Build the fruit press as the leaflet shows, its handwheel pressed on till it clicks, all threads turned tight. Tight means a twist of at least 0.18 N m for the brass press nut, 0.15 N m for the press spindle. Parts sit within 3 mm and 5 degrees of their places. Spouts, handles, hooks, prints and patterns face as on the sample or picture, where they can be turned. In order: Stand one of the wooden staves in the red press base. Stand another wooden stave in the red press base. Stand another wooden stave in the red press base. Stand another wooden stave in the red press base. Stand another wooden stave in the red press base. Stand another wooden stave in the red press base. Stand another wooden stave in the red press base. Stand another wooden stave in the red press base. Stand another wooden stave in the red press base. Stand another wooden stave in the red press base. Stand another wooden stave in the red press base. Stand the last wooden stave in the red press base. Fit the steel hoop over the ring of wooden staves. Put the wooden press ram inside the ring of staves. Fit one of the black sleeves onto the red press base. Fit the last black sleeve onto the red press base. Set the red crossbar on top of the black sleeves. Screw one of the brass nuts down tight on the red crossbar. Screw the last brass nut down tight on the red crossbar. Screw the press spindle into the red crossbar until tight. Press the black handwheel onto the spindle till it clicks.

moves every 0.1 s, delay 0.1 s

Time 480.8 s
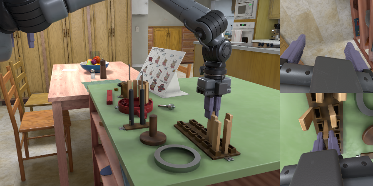C515 R559574435500600500406500467009e498464459 L365525532500600499598500480094e305415496

R500498500
R500493500
R500485501
R499474503500501500500
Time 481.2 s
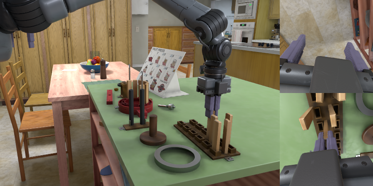C515 R559573435500600500406500467008e498463460 L364525532500600499598500480094e305415496

R497465507
R491465518500504501500e483473511
R484470531500507501500e478472517
R479478539500508500500e474476523
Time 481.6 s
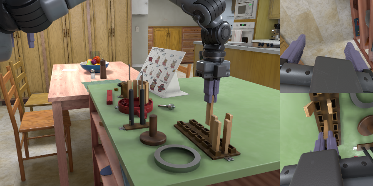C515 R557559439500600500405500470008e493454463 L365525532500600499598500480094e305415496

R476484543500509500500e472480525
R474488543499510500500e472482523
R473490543500510500500e471483522
R472490543500510500500e471485520
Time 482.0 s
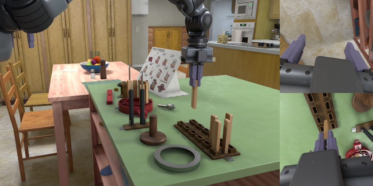C515 R547551457500600500401500483008e481444473 L365525532500600499598500480094e305415496

R471490543500510501500e470485517
R470490542500510501500e470486514
R469490541500510500500e469486512
R468490540500510500500
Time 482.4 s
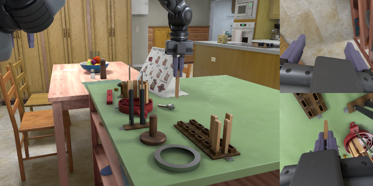C515 R534547476500600500400500498008e468438481 L365525532500600499598500480094e305415496

R467490540500510500500
R466490538500510500500
R465489538500510500500
R465489537500510500500
